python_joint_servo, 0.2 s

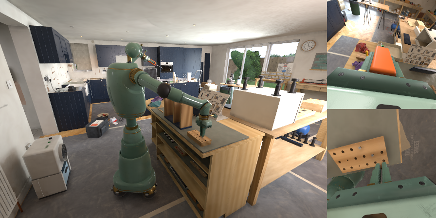R joints 45 78 -64 69 111 -79 12, 363 -621 948, 0 -1 -100, -2 -100 1, 6. L joints 26 87 23 110 108 -92 46, 442 494 1439, 88 2 -48, 1 -100 -2, 42. Torso joints 447. Base. Camera -253 -1272 1431, 41 85 -32, 90 -44 -1
right.servo_j([0.779, 1.359, -1.115, 1.204, 1.936, -1.374, 0.217])
right.gripper.move(0.006)
left.servo_j([0.451, 1.512, 0.401, 1.916, 1.893, -1.599, 0.796])
left.gripper.move(0.042)
torso.move(0.447)
base.move(0.000, 0.000, 0.000)

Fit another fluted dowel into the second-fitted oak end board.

right.servo_j([0.849, 1.410, -1.088, 1.363, 1.955, -1.511, 0.388])
right.gripper.move(0.000)
left.servo_j([0.451, 1.511, 0.403, 1.917, 1.893, -1.600, 0.796])
left.gripper.move(0.032)
